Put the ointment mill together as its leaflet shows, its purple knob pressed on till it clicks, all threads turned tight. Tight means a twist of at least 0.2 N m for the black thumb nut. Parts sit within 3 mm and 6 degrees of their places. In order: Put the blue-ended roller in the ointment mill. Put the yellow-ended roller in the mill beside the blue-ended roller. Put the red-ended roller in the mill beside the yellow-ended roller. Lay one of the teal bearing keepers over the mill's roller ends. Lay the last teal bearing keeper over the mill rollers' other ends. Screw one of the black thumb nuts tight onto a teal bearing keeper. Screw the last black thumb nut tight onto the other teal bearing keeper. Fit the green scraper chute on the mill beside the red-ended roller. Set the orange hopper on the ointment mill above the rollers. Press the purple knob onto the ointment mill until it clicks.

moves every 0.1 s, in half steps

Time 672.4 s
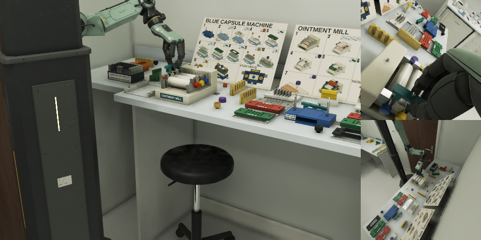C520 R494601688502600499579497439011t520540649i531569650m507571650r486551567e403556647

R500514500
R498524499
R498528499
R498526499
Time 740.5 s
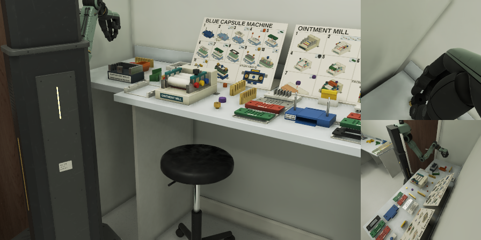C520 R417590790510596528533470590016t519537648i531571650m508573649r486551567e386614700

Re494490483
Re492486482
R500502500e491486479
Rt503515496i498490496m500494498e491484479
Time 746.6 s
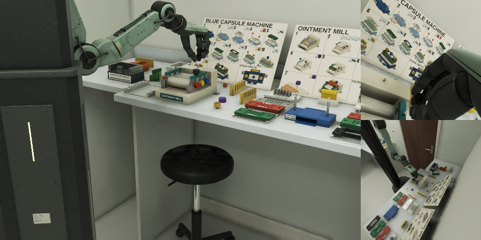C520 R517590674522596518571472564016t519537649i531570650m508573649r486551567e422574593

R448504523483454504500
R445506526480440507500
R448508525477434508500
R450508524479432511500
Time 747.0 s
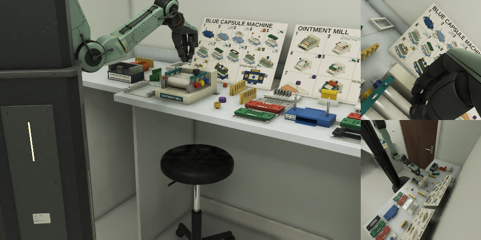C520 R505592679513599510540486590016t519537649i531570650m508573649r486551567e427572596

R450510524482434514500
R450512524485440516500
R455516521491454512500
R463518518495470509500
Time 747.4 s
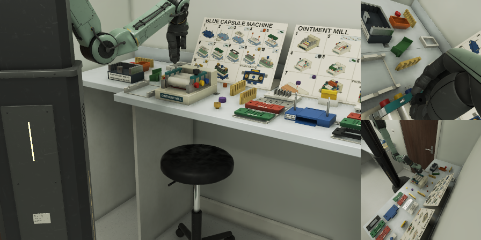C520 R495594683502600502502498600016t519537649i531571650m508573649r486551567e435567603

R477512510
R492504503499496502500
hold
R501500498
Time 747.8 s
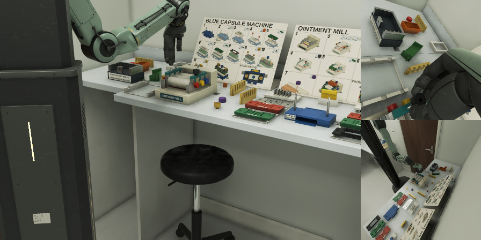C520 R491597685499600500492500600016t519537649i531571650m508573649r486551567e435567604

hold
hold
R500506500
R500514500
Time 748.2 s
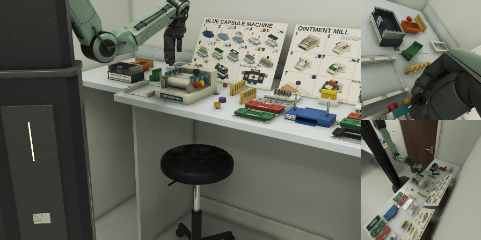C520 R491597685499600500492499600016t519537649i531571650m508573649r486551567e435567604

R500516500
R500516500
R500516500
R500514500
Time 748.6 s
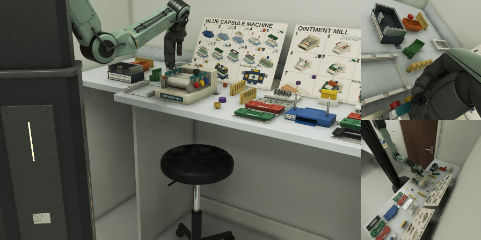C520 R491601685499600500492500600016t519537649i531571650m508573649r486551567e435567603

R500508500
hold
hold
R500504500498532499500t504521493i498488496m500491496
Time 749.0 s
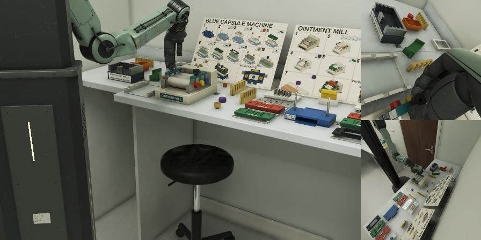C520 R491602685499600500495500600016t519537649i531570650m508573649r486551567e434567603

R500502500498564499500t504523493
R498502499498574499500
R498502499500570500500i497487496
R500502500501568498500
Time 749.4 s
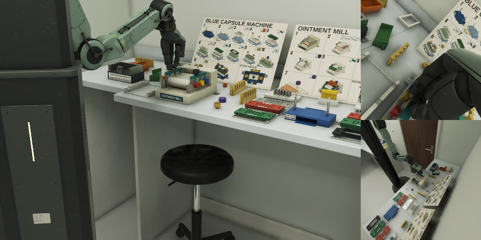C520 R491602685499600500547500588015t518538648i531570650m509573649r486551567e425572599

R500502500499570497500
R500502500498570499500
R500502500498570499500
R501502498498570499500
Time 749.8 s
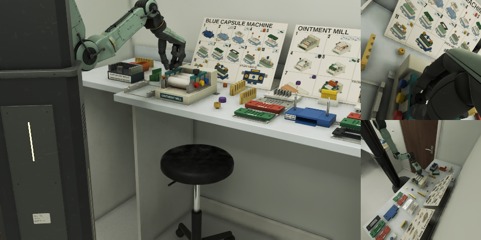C520 R491602685499600500585501553015t518538648i531570650m509573649r486551567e419573600

R501502498498570499500
R501502498498570499500
R501502498498574499500t505522493i497487495
R501502498498568499500
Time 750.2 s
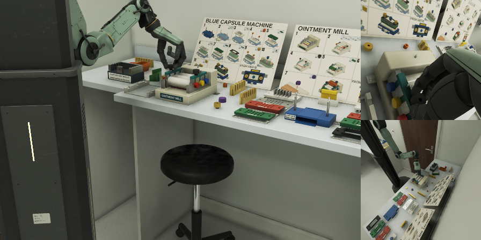C520 R492602685500600501600500502015t519538649i531570650m509573649r486551567e419571608

R501502498498540499500
R501502498498514499500
hold
hold
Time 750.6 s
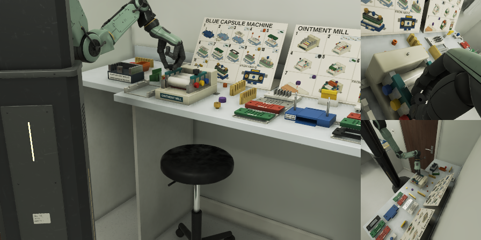C520 R492602685500600500599500489015t519538649i531570650m509573649r486551567e420569612

R501502498499498502500t503516496i498491497m499494498
R501502498498498499500t501505499i499497499m500498499
R499496497499498491500t500499500i500501500m500501500
R497492497498498482500
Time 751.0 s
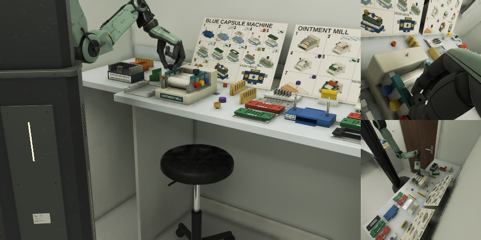C520 R492601685505600500599495490019t520535649i531572651m508574649r486551567e419569611

R503490497498500478500i500501500m500501500
R511492500497498480500t500500499m500501500
R516496508498492489500t499499499i500503500m500504500
R523498518500486500500t499499499i500509500m500507500r500499504
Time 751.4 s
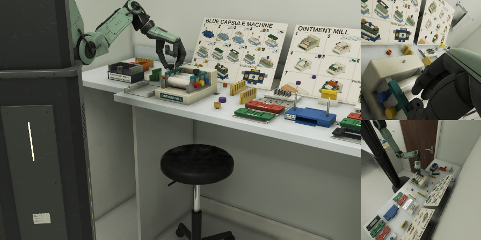C520 R494600685516599498599484494030t518526649i531574650m508577649r486551568e417570610

R529500520503484510500t501499499i500511500m500509501r500499506
R530502516501484515500m500506501r500499506
R533500509501484515500t503507498r500499506
R533498502501482515500t501511498r500499506
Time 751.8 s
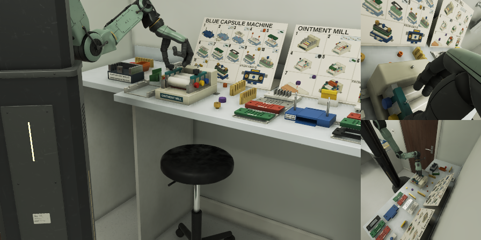C520 R499601689505600500600495505047t523518649i531584650m508584650r486549576e421568612

R530498490499482513500t498515498r500499505
R523496479499482508500t495515498
R511498472502482501500t491512499
R499498470502482494500t488510499
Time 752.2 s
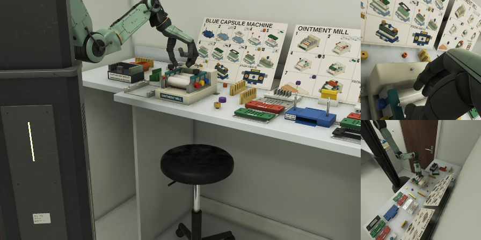C520 R502600686502600501599498517028t525537647i531584650m508584650r486549580e424569610

R482500474502482490500t487501500
R473502487503480486500t491496501
R468502500504480484500t494495501
R469500507504482484500t498493501
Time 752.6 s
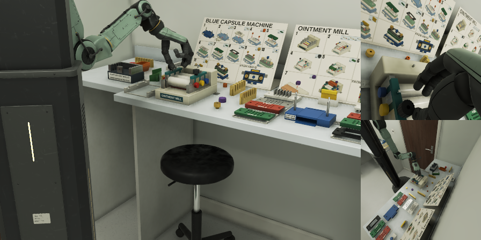C520 R497600683512599503595488530031t512534647i531584650m508584650r486549580e418573601

R476498512504484489500t502493501
R481498516504484495500t505493501
R489500522502484501500t507495501
R497502529499484504500t508498501
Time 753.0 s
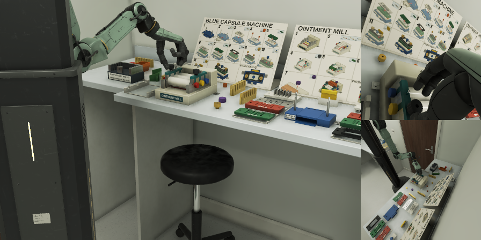C520 R494600687514599506590485541041t514524648i531584650m508584650r486549580e414574598

R508502529496484509500t508500501
R518504526495484513500t508504500
R524500520492484514500t506506500
R529498513492484514500t502509499
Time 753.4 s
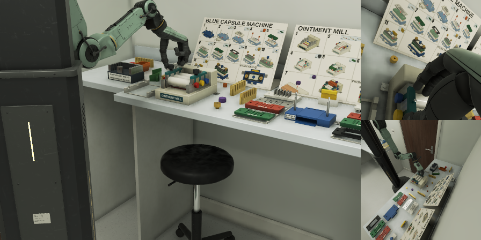C520 R496601692504600502585495553044t525521650i531584650m508584650r486549580e420572604

R530496505494484510500t499510499
R528496494495484507500t495510499
R520498482500484500500t492508499
R511500472504484495500t489504499
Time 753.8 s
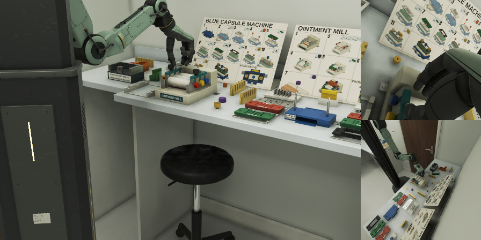C520 R501600691501600501578498562029t526536648i531584650m508584650r486549580e426569606

R495502468507482492500t488498500
R484504470508482490500t490493501
R474504477511484489500t494489501
R470502488511484489500t499488502
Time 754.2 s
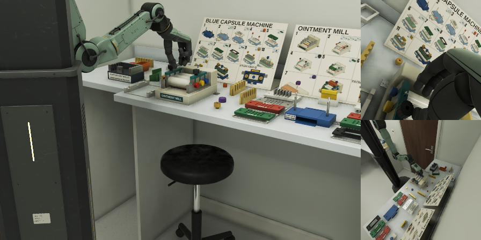C520 R498600686508599509570488571032t513533647i531584650m508584650r486549580e420573598

R470502499509484493500t502489502
R474500507506484496500t505493501
R481500516501484498500t505496501
R488502521497484503500t505500500
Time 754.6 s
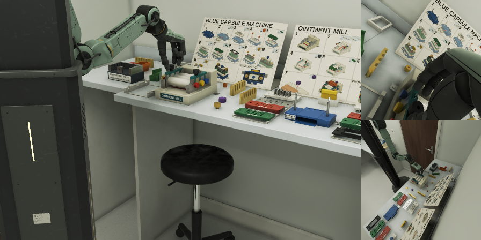C520 R493600688510599513561483578042t516523649i531584650m508584650r486549580e416575594

R495502524493484508500t504502500
R503502527488484508500t504504500
R511500528486484509500t503507500
R518498524486484509500t501509499
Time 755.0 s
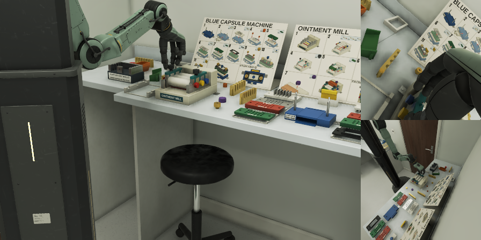C520 R492601693502600504550495586046t523519650i531584650m508584650r486549580e423572601

R525496518491484507500t499511499
R528496506495484502500t495512498
R525498490500484500500t492509498
R523498479505484498500t488507499
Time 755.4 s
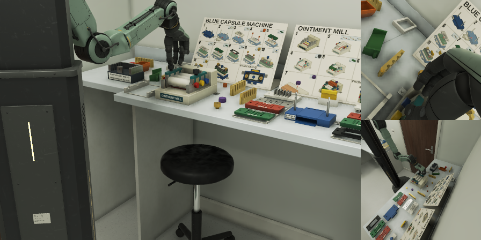C520 R496601694500600502540498592029t525536647i531584650m508584650r486549580e430568606

R513502471510482495500t488499500
R500506466513482494500t491493501
R488504470515484495500t494490502
R480502475514484497500t498488502
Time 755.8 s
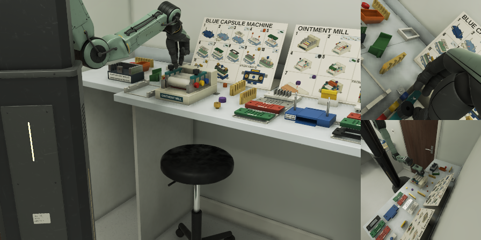C520 R497601689503599510529489595029t513536647i531584650m508584650r486549580e428571600

R474500484511484498500t502489502
R472502489507484498500t505491501
R477500487504490500500t507494501
R485498483t507498501
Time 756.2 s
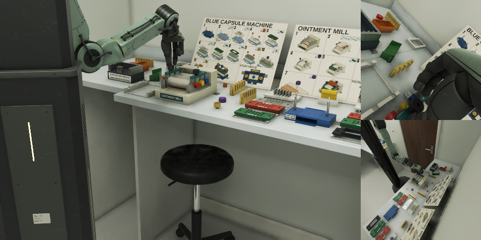C520 R491600686503598517518482597042t517523649i531584650m508584650r486549580e424573595

R494498487t504503500
Rt502505500
Rt500505500
Rt500503500
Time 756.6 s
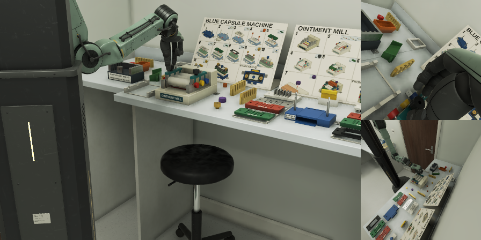C520 R491600685503598517519482597037t520528649i531584650m508584650r486549580e423573594

hold
hold
R504500506
R508500514498500499500
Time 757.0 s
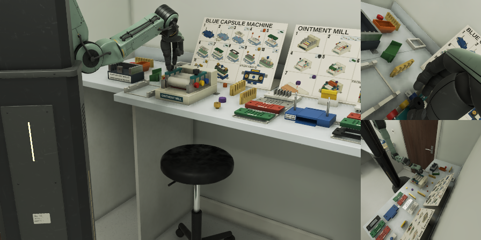C520 R491600686503598517519483597037t520528649i531584650m508584650r486549580e424573595

R497500518496494499500
R486502520494488500500
R484502526489486502500
R488504530486484503500t501505499
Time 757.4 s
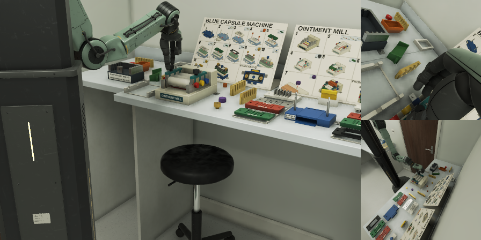C520 R489601689502599512512488599042t519523649i531584650m508584650r486549580e427571599

R496502533485484501500t501508499
R505500532485486501500t500511499
R515498527489484500500t497513498
R523496519494484500500t494511498
